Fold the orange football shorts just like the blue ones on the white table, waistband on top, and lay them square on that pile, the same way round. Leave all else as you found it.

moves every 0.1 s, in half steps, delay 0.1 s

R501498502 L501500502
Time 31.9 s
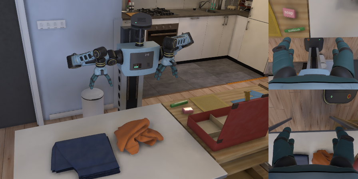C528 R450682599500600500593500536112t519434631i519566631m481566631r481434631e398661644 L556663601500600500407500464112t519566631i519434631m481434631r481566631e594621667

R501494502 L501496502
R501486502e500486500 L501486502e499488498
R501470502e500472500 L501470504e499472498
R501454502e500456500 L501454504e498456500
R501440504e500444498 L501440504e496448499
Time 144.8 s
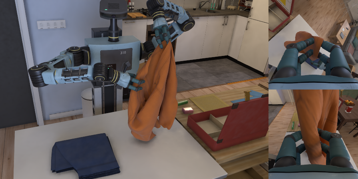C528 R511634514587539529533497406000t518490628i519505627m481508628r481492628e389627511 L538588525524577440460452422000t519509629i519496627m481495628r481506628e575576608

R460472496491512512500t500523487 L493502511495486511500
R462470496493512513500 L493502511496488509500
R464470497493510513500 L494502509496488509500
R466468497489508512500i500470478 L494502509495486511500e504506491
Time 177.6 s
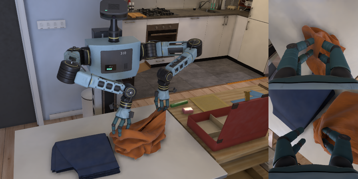C528 R488696499484594470546534582047t518469631i519532631m481531631r481469631e425618506 L545693551500600500536500407000t519508628i519497627m481495628r481507629e594614605

R500470525511522488500i500501500r500499500
R499472529511524488500r500499500
R498472532511524488500t500499500m500501500
R497474536513524491500r500499500
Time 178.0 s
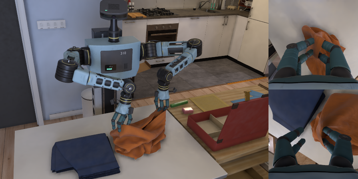C528 R488691503486596477557527578048t518468631i519533631m481532631r481469631e422617506 L545693551500600500536500407000t519508628i519497627m481495628r481507629e594614605

R496476540513522489500r500499500
R495478544511522488500
R494478548511522488500t500499500i500501500r500498500
R493480550511524490500
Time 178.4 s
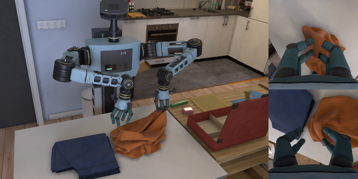C528 R488687509490598485568518571049t518467631i519533631m481533631r481468631e419617506 L545693551500600500536500407000t519508628i519497627m481495628r481507629e594614605

R493482552513524491500m500501500
R492484556513524489500e484498500
R491488560513522489500t500499500i500501500e484498500
R490490562511522488500
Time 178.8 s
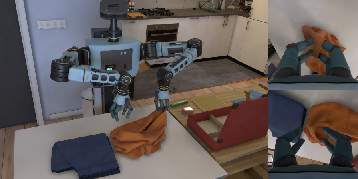C528 R487684517494600493578510562050t518467631i519533631m481533631r481467631e416617506 L545693551500600500536500407000t519508628i519497627m481495628r481507629e594614604

R490494562511522490500
R492494546508516492500
R495496526
hold
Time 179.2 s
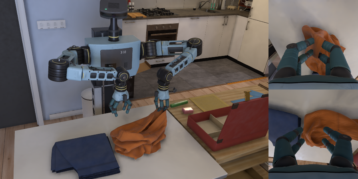C528 R486683526499600499585502553052t518466631i519534631m481534631r481466631e414617506 L545693551500600500536500407000t519508628i519497627m481495628r481507629e594613604

hold
hold
hold
R514504495500516500500
